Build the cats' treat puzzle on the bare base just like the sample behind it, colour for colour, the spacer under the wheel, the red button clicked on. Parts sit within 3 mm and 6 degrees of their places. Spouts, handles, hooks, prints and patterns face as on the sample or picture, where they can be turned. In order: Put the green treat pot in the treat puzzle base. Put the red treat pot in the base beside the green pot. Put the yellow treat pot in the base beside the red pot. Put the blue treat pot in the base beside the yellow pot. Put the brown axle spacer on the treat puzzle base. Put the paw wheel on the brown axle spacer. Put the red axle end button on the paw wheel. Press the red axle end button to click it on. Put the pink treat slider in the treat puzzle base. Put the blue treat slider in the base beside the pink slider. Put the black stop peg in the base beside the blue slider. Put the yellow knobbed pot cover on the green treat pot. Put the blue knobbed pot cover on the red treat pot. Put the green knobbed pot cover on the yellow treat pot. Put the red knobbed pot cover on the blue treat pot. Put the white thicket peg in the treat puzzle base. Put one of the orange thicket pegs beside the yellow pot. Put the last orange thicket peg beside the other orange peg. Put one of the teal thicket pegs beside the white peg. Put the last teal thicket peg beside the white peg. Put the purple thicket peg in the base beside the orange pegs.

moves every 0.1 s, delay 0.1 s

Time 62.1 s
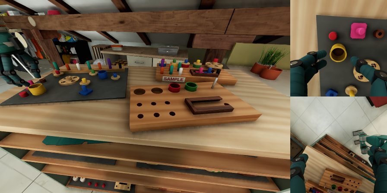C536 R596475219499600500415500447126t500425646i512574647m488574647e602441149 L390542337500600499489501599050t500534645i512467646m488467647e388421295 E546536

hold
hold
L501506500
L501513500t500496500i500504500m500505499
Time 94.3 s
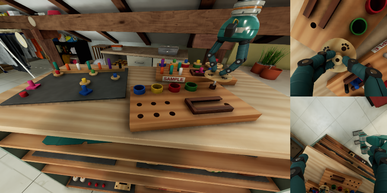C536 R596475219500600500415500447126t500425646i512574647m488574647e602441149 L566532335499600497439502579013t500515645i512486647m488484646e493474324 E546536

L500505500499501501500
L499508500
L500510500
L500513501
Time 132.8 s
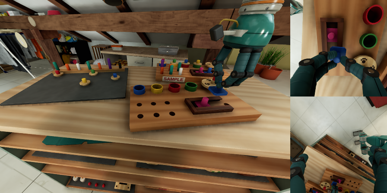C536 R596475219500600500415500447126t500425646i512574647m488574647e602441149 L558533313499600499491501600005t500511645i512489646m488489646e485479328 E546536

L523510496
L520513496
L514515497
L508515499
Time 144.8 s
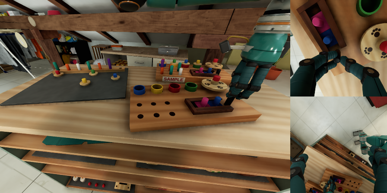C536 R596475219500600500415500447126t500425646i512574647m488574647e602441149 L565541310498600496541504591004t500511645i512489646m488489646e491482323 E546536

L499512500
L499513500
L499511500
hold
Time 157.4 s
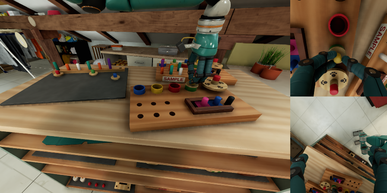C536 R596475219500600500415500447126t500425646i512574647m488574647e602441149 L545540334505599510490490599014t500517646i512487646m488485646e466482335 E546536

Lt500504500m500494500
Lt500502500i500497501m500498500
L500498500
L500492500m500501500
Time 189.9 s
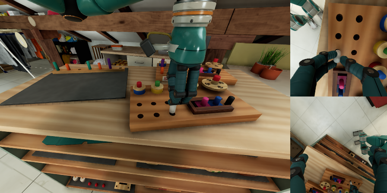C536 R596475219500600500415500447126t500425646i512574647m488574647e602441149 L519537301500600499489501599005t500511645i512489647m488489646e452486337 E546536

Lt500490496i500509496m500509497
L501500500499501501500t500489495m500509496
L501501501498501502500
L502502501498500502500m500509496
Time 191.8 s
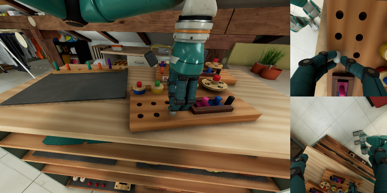C536 R596475219500600500415500447126t500425646i512574647m488574647e602441149 L519543301496600496489503599007t500512645i512488646m488488646e453489336 E546536

Lt500504500i500496500m500496500
Lt500506500i500494500m500494500
Li500493501m500494500
Lm500497500
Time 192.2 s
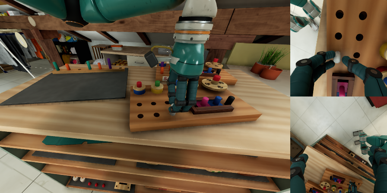C536 R596475219500600500415500447126t500425646i512574647m488574647e602441149 L520543301497600496489503599018t500518645i512483646m488483646e453489336 E546536

L500499500i500499500
L499492500
L497485501i500501500
L487480509
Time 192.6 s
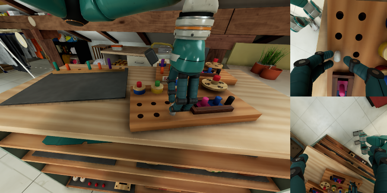C536 R596475219500600500415500447126t500425646i512574647m488574647e602441149 L519540301497600496489503599020t500519645i512481646m488482646e453489336 E546536

L474480518
L463487525
L457495528501501500500
L456499530
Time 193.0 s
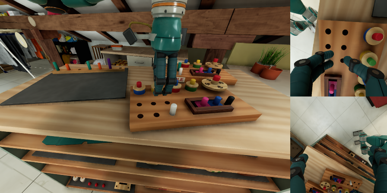C536 R596475219500600500415500447126t500425646i512574647m488574647e602441149 L505534312497600497490503599020t500519645i512482646m488482646e435479338 E546536

L457499530
L457499529
L457500529
L457500530
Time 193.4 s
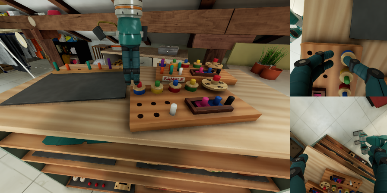C536 R596475219500600500415500447126t500425646i512574647m488574647e602441149 L486533325498600497490503599020t500519645i512482646m488482646e412467333 E546536

L457500530
L456500530
L457500530501500500500
L457499530
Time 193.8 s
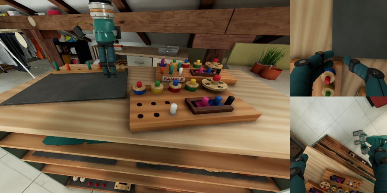C536 R596475219500600500415500447126t500425646i512574647m488574647e602441149 L467534338498600497489502599020t500519645i512482646m488482646e399449323 E546536

L457500530
L456500530
L457500531
L457499531500500499500
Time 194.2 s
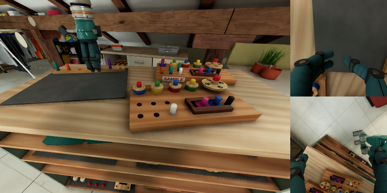C536 R596475219500600500415500447126t500425646i512574647m488574647e602441149 L447534352499600498489502599020t500519645i512482646m488482646e396436316 E546536

L457500530
L457500530501500500500
L456500530
L456499530
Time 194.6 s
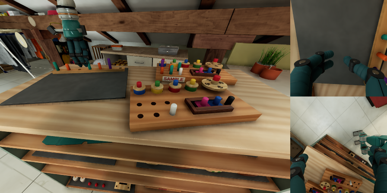C536 R596475219500600500415500447126t500425646i512574647m488574647e602441149 L428534365500600498489502599020t500519645i512482646m488482646e395432313 E546536

L456500530
L457500530
L457500531501500500500
L457500531
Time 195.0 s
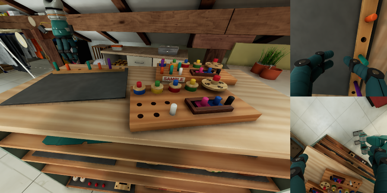C536 R596475219500600500415500447126t500425646i512574647m488574647e602441149 L409533379500600499489501599020t500519645i512482646m488482646e395437315 E546536

L456501530
L460504528500500500500
L465508525
L477512517501500500500
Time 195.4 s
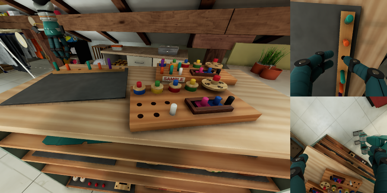C536 R596475219500600500415500447126t500425646i512574647m488574647e602441149 L392536390501600498489502599020t500519645i512482646m488482646e395450321 E546536

L487513509
L494508504
hold
hold
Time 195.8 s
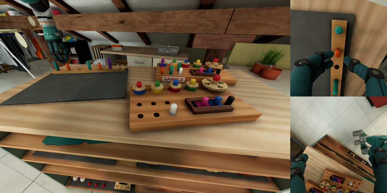C536 R596475219500600500415500447126t500425646i512574647m488574647e602441149 L388539393501600499489501599020t500519645i512482646m488482646e396455323 E546536

hold
hold
L500506500
L500513500t500497500i500504500m500503500
L500515500t500496500i500505500m500504500
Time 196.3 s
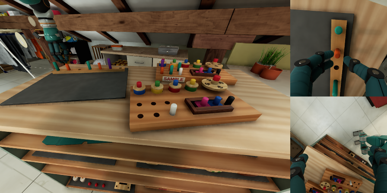C536 R596475219500600500415500447126t500425646i512574647m488574647e602441149 L389542393501600499489501599019t500518645i512482646m488482646e396457323 E546536

L500512500t500496500
L500507500t500496500i500505500m500504500
Lt500496500i500505500m500504500
Lt500496500i500505500m500504500
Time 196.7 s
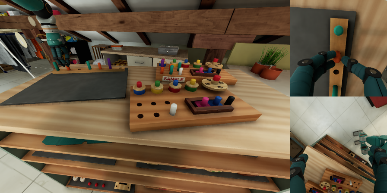C536 R596475219500600500415500447126t500425646i512574647m488574647e602441149 L388545393501600499489501599009t500513645i512488647m488487646e396459324 E546536

Lt500501500i500505500m500504500
L500498500t500499499i500502499m500501499
L500496500t500494498i500503498m500503499
L500491500t500489496i500505497m500504498
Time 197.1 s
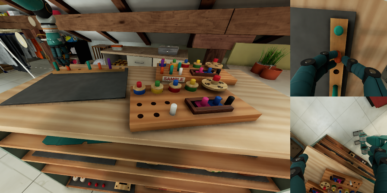C536 R596475219500600500415500447126t500425646i512574647m488574647e602441149 L388544393501600499489501599008t500514645i512490647m488488646e396458323 E546536

L501484499i500506497m500505498
L506476496i500507497m500507497
L513472491
L526476482
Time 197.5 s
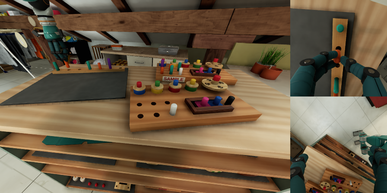C536 R596475219500600500415500447126t500425646i512574647m488574647e602441149 L391535391501600500489501599005t500511645i512490646m488488646e395450321 E546536

L537483474
L543490469
L545495469e499475486
L545499469
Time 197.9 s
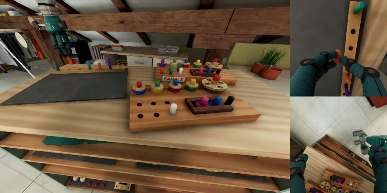C536 R596475219500600500415500447126t500425646i512574647m488574647e602441149 L409529379500600500489500599005t500511645i512490646m488488646e395435314 E546536

L545500470
L544500470
L544501469
L545500469
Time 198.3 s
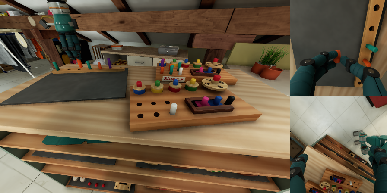C536 R596475219500600500415500447126t500425646i512574647m488574647e602441149 L428529366500600500489500599005t500511645i512490646m488488646e395429312 E546536

L544500470
L544501470
L544501470
L544500471
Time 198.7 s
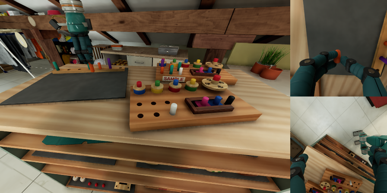C536 R596475219500600500415500447126t500425646i512574647m488574647e602441149 L448529352500600499489501599005t500511645i512490646m488488646e396432314 E546536

L545500471
L544500470
L544500470
L544500471e516546526
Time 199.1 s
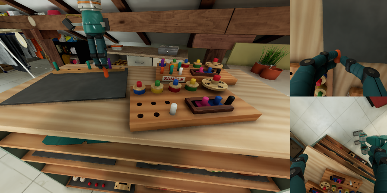C536 R596475219500600500415500447126t500425646i512574647m488574647e602441149 L467529339500600499489501599005t500511645i512490646m488488646e398446322 E546536

L544500471
L544500471
L544501470
L541501473
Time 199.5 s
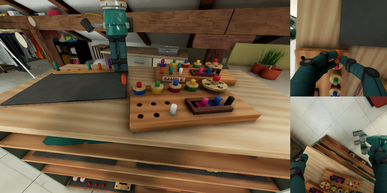C536 R596475219500600500415500447126t500425646i512574647m488574647e602441149 L487529326500600499489501599005t500511645i512490646m488488646e412466333 E546536

L537502475
L530504479
L524506484
L520509487
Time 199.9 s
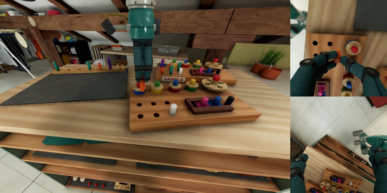C536 R596475219500600500415500447126t500425646i512574647m488574647e602441149 L500531316499600499489501599005t500511645i512490646m488488646e428478337 E546536

L517512488500500499500
L512514491
L507514495
L503509498
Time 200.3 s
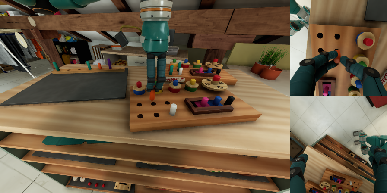C536 R596475219500600500415500447126t500425646i512574647m488574647e602441149 L506536313500600499489501599005t500511645i512490646m488488646e434483337 E546536

hold
hold
hold
L500502500t500490495i500508497m500508497
L501504501500500499500t500489495m500509497
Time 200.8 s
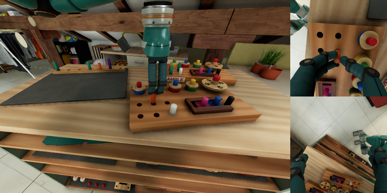C536 R596475219500600500415500447126t500425646i512574647m488574647e602441149 L506538312500600499489501599005t500511645i512490646m488488646e435484337 E546536

L501505500
L500505500
L500508500m500509496
L500510500
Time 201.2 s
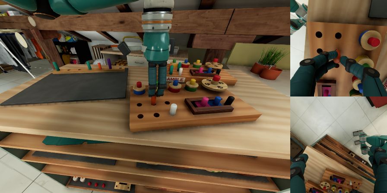C536 R596475219500600500415500447126t500425646i512574647m488574647e602441149 L507540312501600499489501599004t500511644i512490646m488489646e434485337 E546536

L499512500
L499512500
L499510500
hold
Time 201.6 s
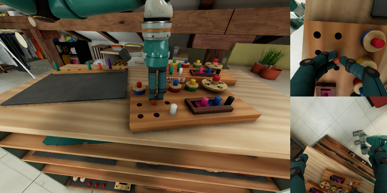C536 R596475219500600500415500447126t500425646i512574647m488574647e602441149 L507543313501600499489501599004t500511644i512491646m488489645e434487336 E546536

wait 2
L500502500t500495498i500504499m500505499
L501501500t500499500i500501500m500501500
Lt500501500i500499500m500499500
Lt500503500i500497500m500497500
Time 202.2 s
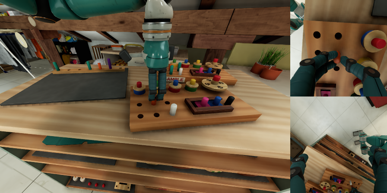C536 R596475219500600500415500447126t500425646i512574647m488574647e602441149 L507543312501600499489501599006t500512645i512490646m488488646e434487336 E546536

Lt500504500i500496500m500496500
Lt500504500i500496500m500496500
Li500495500
Lm500499500
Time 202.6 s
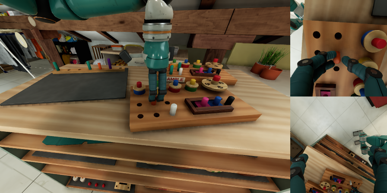C536 R596475219500600500415500447126t500425646i512574647m488574647e602441149 L507543312501600499489501599014t500516645i512486646m488484646e434487336 E546536

Lm500501500
L500498500t500501500i500498500m500499500
L500492500t500502501i500498501
L498485502
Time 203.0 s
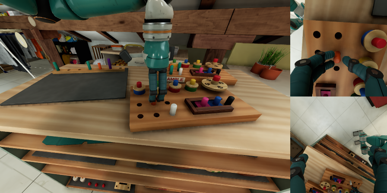C536 R596475219500600500415500447126t500425646i512574647m488574647e602441149 L507542312501600499489501599017t500517645i512483646m488483646e434487336 E546536

L489481512m500499501
L479480524t500501500
L471486532
L467494537
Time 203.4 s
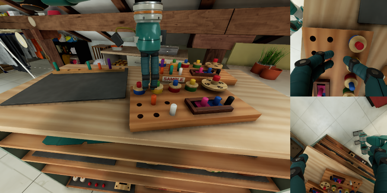C536 R596475219500600500415500447126t500425646i512574647m488574647e602441149 L499534322501600499489501599020t500519646i512482647m488482647e424478336 E546536

L466499539
L465500539e467471489
L465500539501500501500
L465500539
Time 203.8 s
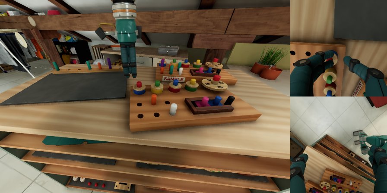C536 R596475219500600500415500447126t500425646i512574647m488574647e602441149 L484534339501600499489501599020t500519645i512482647m488482647e409465331 E546536

L466499540
L466500539
L466500539
L465499540
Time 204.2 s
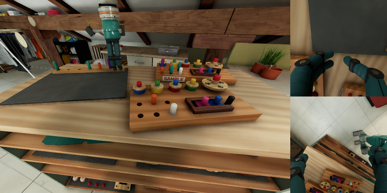C536 R596475219500600500415500447126t500425646i512574647m488574647e602441149 L468533356501600499489501599020t500519645i512482647m488482647e401456326 E546536

L465499539
L466500539
L466500540
L465500540
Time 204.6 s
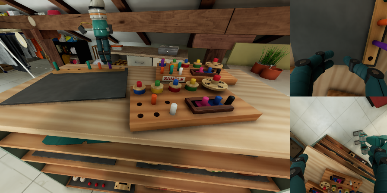C536 R596475219500600500415500447126t500425646i512574647m488574647e602441149 L453533374502600499488501599020t500519645i512482647m488482647e399454325 E546536

L465500540
L466501539500500501500
L469504536
L472508532
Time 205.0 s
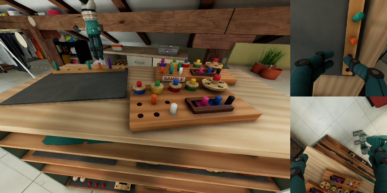C536 R596475219500600500415500447126t500425646i512574647m488574647e602441149 L439534391502600498489502599020t500519645i512482647m488482647e402460327 E546536

L481511522
L490513512
L496508505
hold
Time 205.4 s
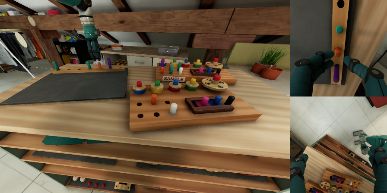C536 R596475219500600500415500447126t500425646i512574647m488574647e602441149 L433539397501600498489502599020t500519645i512482647m488482647e404465329 E546536

L500500500
hold
L500501500
L500506500
L500513500t500496500i500504500m500505500
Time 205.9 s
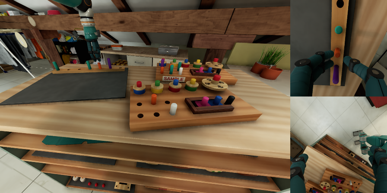C536 R596475219500600500415500447126t500425646i512574647m488574647e602441149 L433540397501600499489501599020t500519645i512482647m488482647e404466329 E546536

L499515500t500495500i500505500m500506500
L499512500t500495500i500505500
L500507500t500495500i500505500m500506500
Lt500495500i500505500m500506500
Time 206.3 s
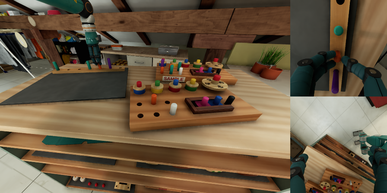C536 R596475219500600500415500447126t500425646i512574647m488574647e602441149 L433545397501600499489501599009t500514645i512487647m488488647e405468329 E546536

Lt500499500i500505500m500506500
Lt500497499i500502499m500502499
L500499500t500494497i500504498m500504497
L500497500t500489495i500506497m500506496
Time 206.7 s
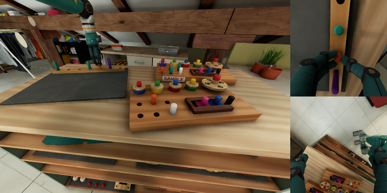C536 R596475219500600500415500447126t500425646i512574647m488574647e602441149 L433545397501600499489501599007t500513646i512489647m488490647e405468329 E546536

L500491500m500507497
L501484498t500490496i500507497m500508497
L506478491
L512477482
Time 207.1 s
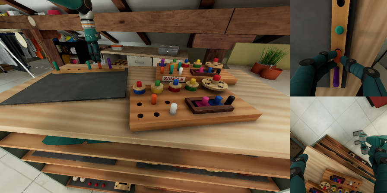C536 R596475219500600500415500447126t500425646i512574647m488574647e602441149 L434538395501600499489501599005t500511645i512489647m488490646e403464328 E546536

L520483470500497500500
L526491459500495500500
L529497454499495500500
L530499453499495499500
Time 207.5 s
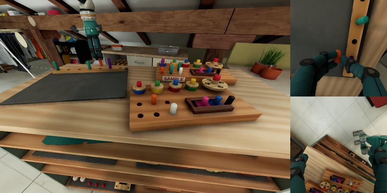C536 R596475219500600500415500447126t500425646i512574647m488574647e602441149 L444533379500600500483500599005t500511645i512489646m488490646e398452324 E546536

L529500454499495499500
L529500454499495500500
L530499454499496500500
L530499454499496499500
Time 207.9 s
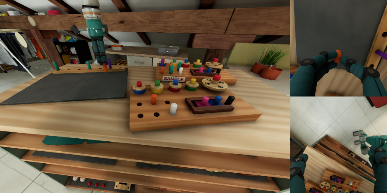C536 R596475219500600500415500447126t500425646i512574647m488574647e602441149 L457533359500600499476501597005t500511645i512489646m488490646e397447322 E546536

L529499455499495499500
L529500455499495500500
L529499455500495500500
L529499455500495500500
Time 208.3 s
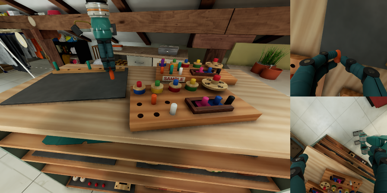C536 R596475219500600500415500447126t500425646i512574647m488574647e602441149 L470532339500600499469501595005t500511645i512489646m488490646e399452324 E546536

L529499455499495500500e517528515
L529500455499495500500e521531516
L530500455499495499500e529534517
L529498457500495499500e535535516
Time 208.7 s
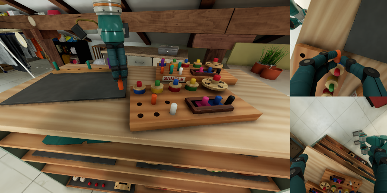C536 R596474219501600501415501447126t500425646i512574647m488574647e602441149 L483532319501600500463501593005t500511645i512489646m488490646e408466331 E546536

L525503459499494501500e539535515
L523499467500494500500
L518505472
L514509477
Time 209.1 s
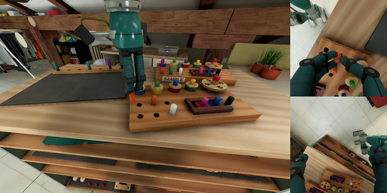C536 R596475219500600500415500447126t500425646i512574647m488574647e602441149 L493533304499600499456500590005t500511645i512489646m488490646e425479336 E546536

L510510485499500499500
L506512491
L502508496
L500503499
